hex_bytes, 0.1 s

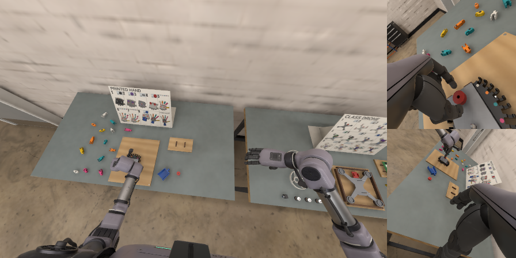R 318 645 87, 0 100 0, -96 0 28, 96, tips 15 -12 123, 26 105 124, 5 106 125, -16 106 122, -40 102 103. L -460 885 127, 2 100 1, 99 -1 -13, 19, tips 15 -23 124, 23 -70 126, 5 -43 74, -11 -40 66, -27 -37 59. Base. Camera 944, 0 92 39, 100 0 0

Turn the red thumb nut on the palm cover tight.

8008008008008008000008008008008008008008008008008008008008008008007FA80E8218087FF55DCEC800800800800800800800800800800800800800800800800800800
